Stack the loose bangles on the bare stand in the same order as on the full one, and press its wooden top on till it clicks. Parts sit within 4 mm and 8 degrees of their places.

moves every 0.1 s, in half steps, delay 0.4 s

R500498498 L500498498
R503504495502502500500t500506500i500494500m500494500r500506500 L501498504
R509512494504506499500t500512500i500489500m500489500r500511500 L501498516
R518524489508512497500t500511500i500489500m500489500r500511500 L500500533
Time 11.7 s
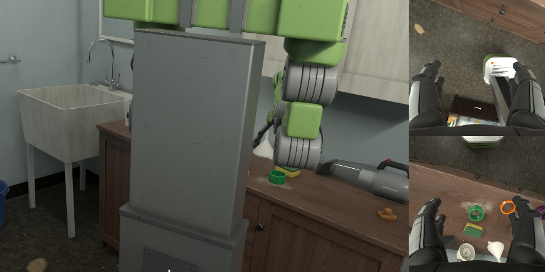C518 R577614583500600500408500539126t518426647i518574647m482574647r482426647e567567507 L471614593500600500592500461126t518574647i518426647m482426647r482574647e471579521

R528532485511520494500t500509499i500490499m500490499r500510499 L499500551
R534538476515526491500t500500501i500495501m500495501r500505501 L486512561
R539534469518530489500t500512502i500477502m500477502r500522502 L466528563
R538526463518532487500t500498500i500499500m500499500r500501500 L447546546e482518538
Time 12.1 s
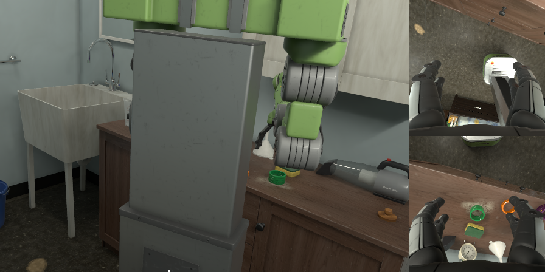C518 R578616582501600502409500542114t518435647i518565647m482565647r482435647e568569507 L471614595500600500592500461126t518574647i518426647m482426647r482574647e471579522

R537518459518532487500t500500499e496522466 L431558524e478520516
R535512455516532485500t500502499i500499499m500499499r500502499 L422564497
R532506454518532485500t500501499i500505499m500505499r500495499 L421564477
R530502452515532483500 L424564461
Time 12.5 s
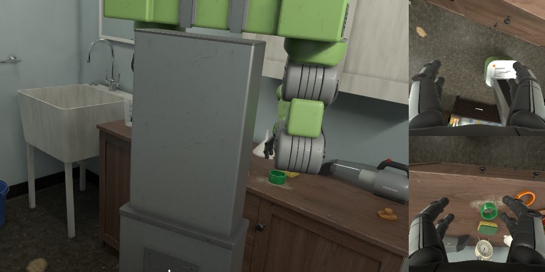C518 R586623578509599512419500558090t518444648i518550649m482550649r482449649e567578497 L466619608500600499592500461126t518574647i518426647m482426647r482574647e470580534

R530500454513532483500 L429562454
R531498456511532482500 L435558453
R529498456511532482500 L440552458
R527498455509532480500 L453540466
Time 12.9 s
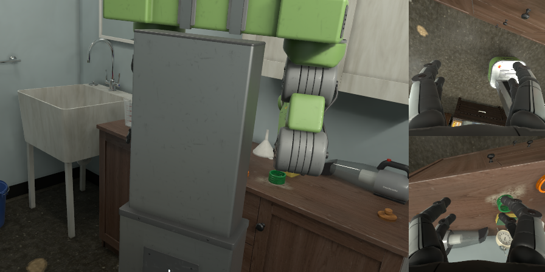C518 R593625569523595520434500575094t518444647i518554647m482554647r482446647e566584484 L451632607500600499592499461126t518574647i518426647m482426647r482574647e466585535

R527498457509532480500 L470524477
R529500456507534481500 L485512486
R529502456506534479500 L495504493
R529502456504532479500
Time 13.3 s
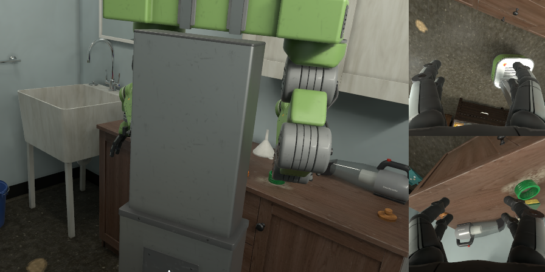C518 R599625560539590521453500589100t518442647i518558647m482558647r482442647e564587474 L437644599500600500592500461126t518574647i518426647m482426647r482574647e463593528

R529502454504532479500
R532504454502532479500
R532506452502532477500
R534506453500530478500
